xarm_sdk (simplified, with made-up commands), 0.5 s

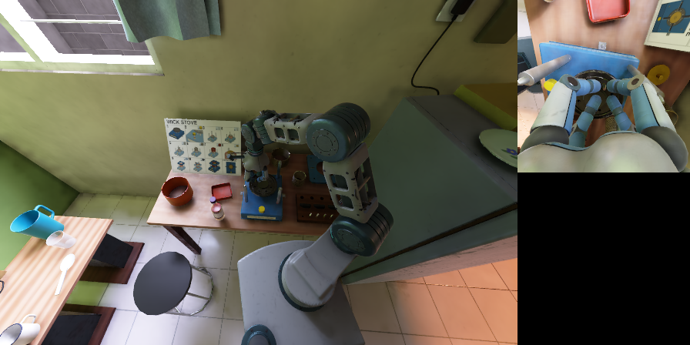R 481 71 130, 0 0 -100, 63 -77 0, 22, tips 0 -20 157, 20 0 157, 0 21 157, -20 0 157. Base. Head -11 52. Camera 14 149 771, 60 -12 -79, -19 -98 0
arm.set_servo_cartesian([481.1, 71.5, 130.1, -180.0, -0.4, 39.3])
arm.set_gripper_position(118)
arm.move_thumb(0.0, -20.4, 157.0)
arm.move_index(20.5, 0.0, 157.0)
arm.move_middle(0.0, 20.8, 157.1)
arm.move_ring(-19.7, 0.0, 157.2)
base.move(0.0, 0.0, 0.0)
head.move(-11.0, 52.3)

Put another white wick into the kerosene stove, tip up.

arm.set_servo_cartesian([452.5, -5.9, 166.8, -180.0, -0.2, 37.7])
arm.move_thumb(0.0, -21.2, 157.6)
arm.move_index(21.4, 0.0, 157.3)
arm.move_middle(0.0, 21.1, 157.8)
arm.move_ring(-20.7, 0.0, 157.3)
head.move(-10.9, 52.2)
